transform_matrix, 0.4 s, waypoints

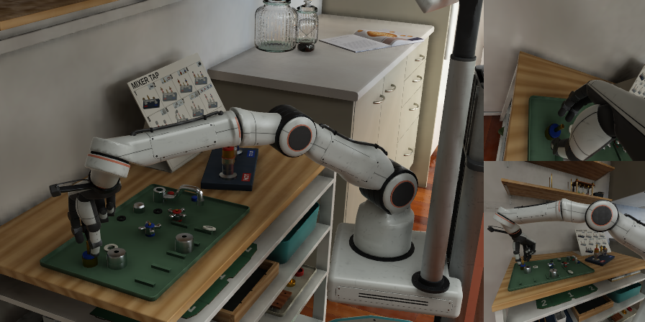R 727 351 64, 0 0 -100, 66 -75 0, 48, tips 21 31 177, 34 101 178, 9 101 178, -14 57 94, -30 55 85. Base. Camera 106 1601 857, 19 -90 -40, -98 -21 1
matrix: 0.748 0.663 -0.002 0.727 0.663 -0.748 -0.003 0.351 -0.003 0.001 -1.000 0.064; gripper: 0.048; thumb: 0.021 0.031 0.177; index: 0.034 0.101 0.178; middle: 0.009 0.101 0.178; ring: -0.014 0.057 0.094; little: -0.030 0.055 0.085
base: 0.000 0.000 0.000

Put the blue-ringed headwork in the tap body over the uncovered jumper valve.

matrix: 0.748 0.663 0.000 0.726 0.663 -0.748 -0.002 0.351 -0.001 0.002 -1.000 0.028
